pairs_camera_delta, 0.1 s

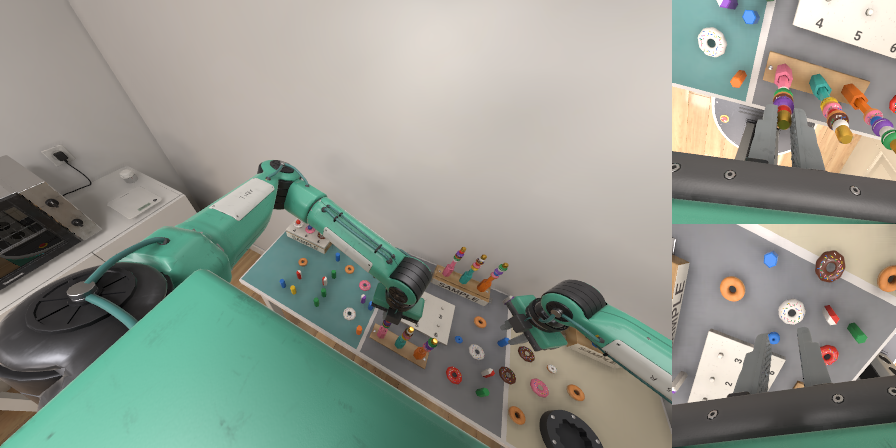R 463 292 595, 1 67 75, 10 74 -66, 25. L 146 250 605, 1 66 75, 92 29 -27, 13. Base. Camera 791, 0 -67 -75

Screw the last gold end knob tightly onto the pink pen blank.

R: position x=+0 y=+0 z=+0 | L: position x=-1 y=+0 z=+0 rotation rx=+0.0 ry=+20.0 rz=+22.4 grip=-5 | base forward=+0 left=+0 turn_left=+0.0
